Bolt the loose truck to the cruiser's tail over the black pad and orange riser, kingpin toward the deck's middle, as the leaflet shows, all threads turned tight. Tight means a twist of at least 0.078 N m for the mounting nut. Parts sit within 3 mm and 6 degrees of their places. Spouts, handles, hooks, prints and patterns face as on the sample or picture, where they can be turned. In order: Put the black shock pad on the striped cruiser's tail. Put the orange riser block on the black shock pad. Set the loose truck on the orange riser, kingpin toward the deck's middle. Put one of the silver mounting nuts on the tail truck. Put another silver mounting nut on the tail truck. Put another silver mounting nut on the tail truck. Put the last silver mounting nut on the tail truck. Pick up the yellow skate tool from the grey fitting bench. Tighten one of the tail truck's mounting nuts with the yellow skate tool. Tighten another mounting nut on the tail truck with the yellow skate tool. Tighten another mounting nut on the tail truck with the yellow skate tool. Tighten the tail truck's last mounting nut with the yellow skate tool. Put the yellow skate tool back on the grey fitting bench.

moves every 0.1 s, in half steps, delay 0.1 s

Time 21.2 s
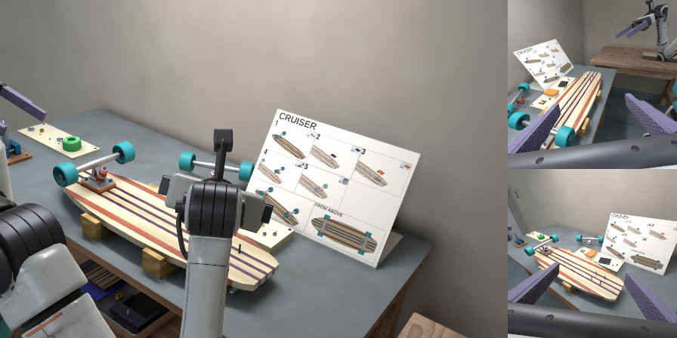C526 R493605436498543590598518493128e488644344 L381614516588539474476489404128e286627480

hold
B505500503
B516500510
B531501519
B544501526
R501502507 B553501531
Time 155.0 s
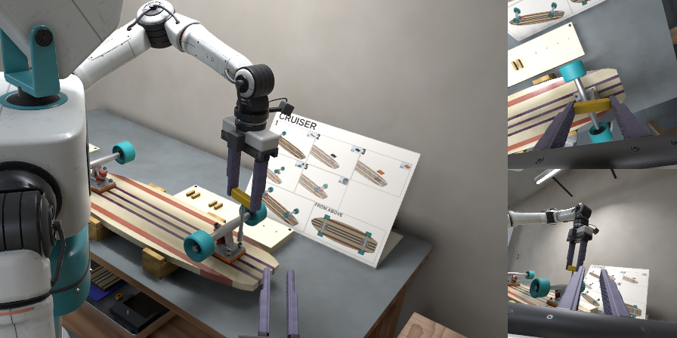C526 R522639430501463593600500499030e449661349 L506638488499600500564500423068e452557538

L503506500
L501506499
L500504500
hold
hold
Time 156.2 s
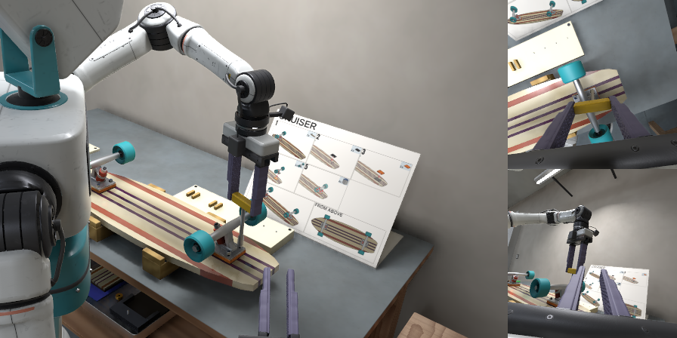C526 R522639430501463593600500499030e449661349 L506641488499600500564500423068e453559538

L500500500
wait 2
L500502500499500499500
L499506501
L499506501
L500506500500504500500
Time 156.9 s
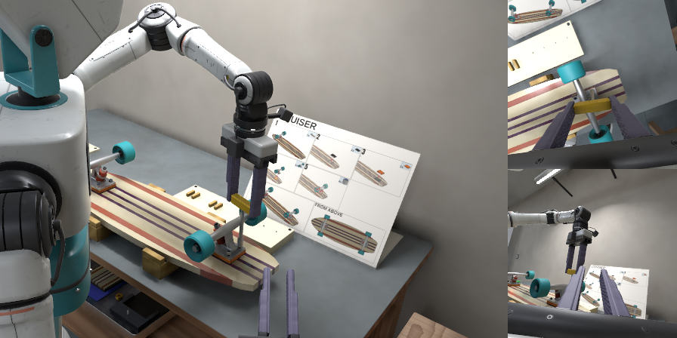C526 R522639430501463593600500499030e449661349 L506642488500600500564500423068e452559539

L500502500500528500500
L500500500500554500500
L500500500500578500500e502512506
L500500500500596500500
L500500500500602500500
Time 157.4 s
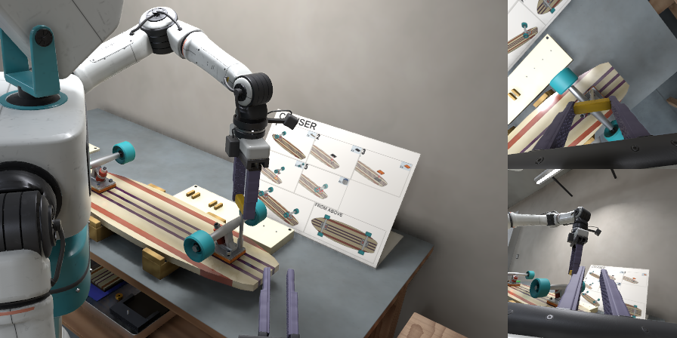C526 R522639430501463593600500499030e449661349 L506642488500600500523500403068e453561540

L500500500500602500500
L500500500499604499500
L500500500499604499500e501514507
L500500500500604500500
L501500499500604500500
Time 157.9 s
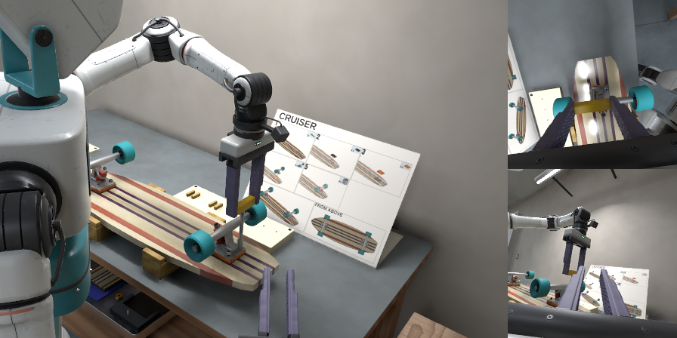C526 R522639430501463593600500499030e449661349 L506642488500600499432500426068e454566542

L501500499500604500500
L500500500499604499500
L500500500499604499500e500510506
L501500499500604500500
L501498499500604500500
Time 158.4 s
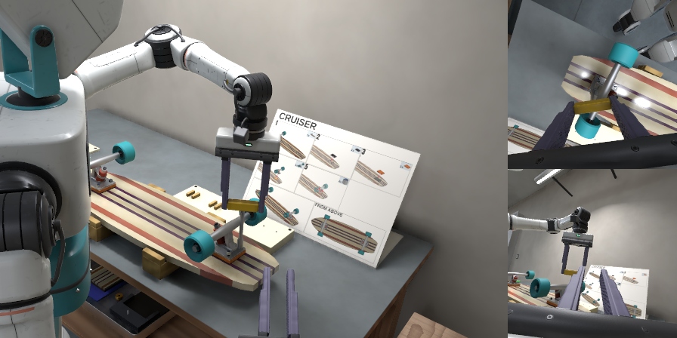C526 R522639430501463593600500499030e449661349 L506642488500600499401500515068e455571543

L500500500499604499500
L500500500499604499500
L501500499500604500500
L500500497500604500500e501508501
L499500499499604499500
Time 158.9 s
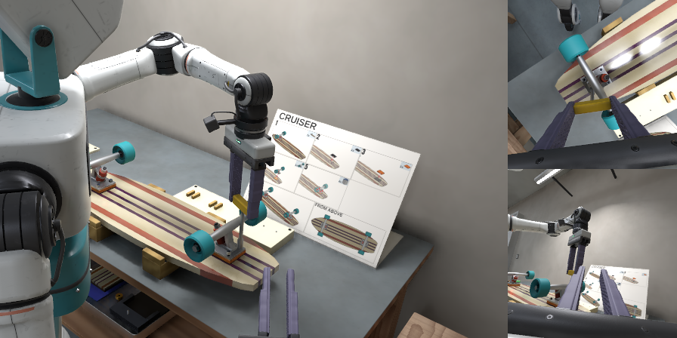C526 R522639430501463593600500499030e449661349 L506642488500600500457500590068e456575544

L499500499499604499500
L500498500500602500500
L501498499500588500500
L500500500500570500500
L499500499500540500500
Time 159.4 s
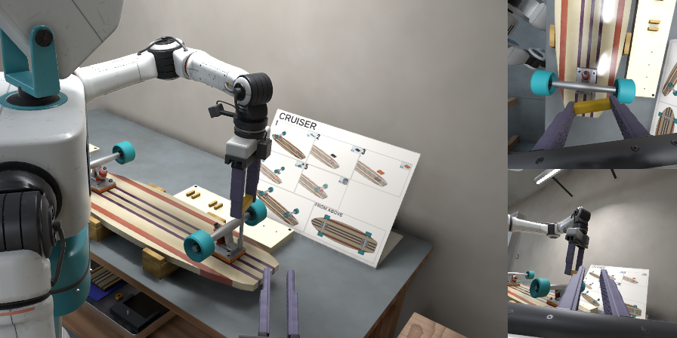C526 R522639430501463593600500499030e449661349 L506642488500600500544500590068e456578544

hold
hold
L500500500500500500513
Le499492499
hold
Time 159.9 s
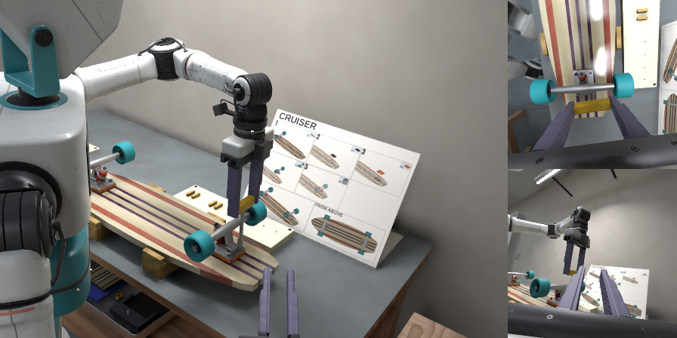C526 R522639430501463593600500499030e449661349 L506642488501600500554500584068e456578544

hold
L500500500499496501500
L500500500500474500500
L500500500500448500500
L500500500500422500500
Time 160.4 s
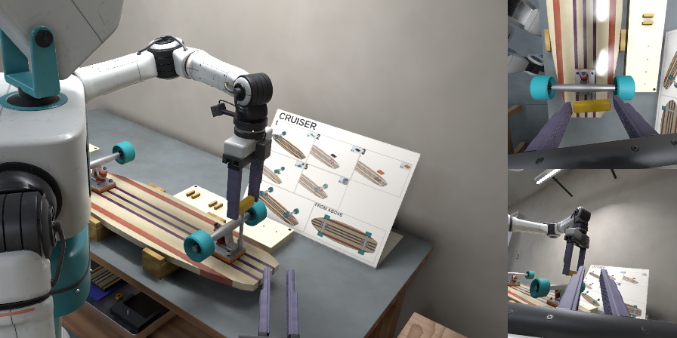C526 R522639430501463593600500499030e449661349 L506642488500600500542500591081e456577544

L500500500500406500500
L500500500500400500500
L500500500500400500500e496486501
L500500500497398500500
L500500500497398500500
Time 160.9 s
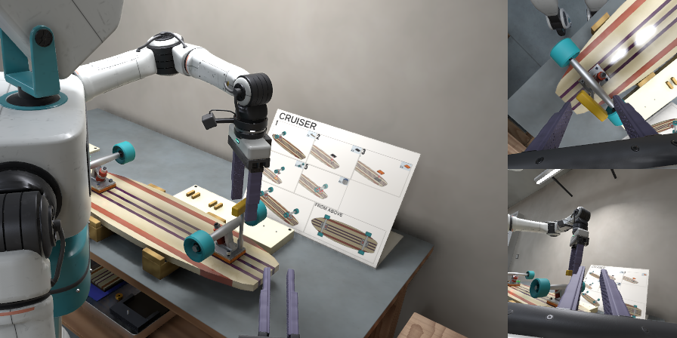C526 R522639430501463593600500499030e449661349 L506642488500600500456500590081e456575544

L500500500500400500500e497486497
L500500500501400501500
L500500500500398500500
L500500500499398499500
L500500500499398501500e495480497
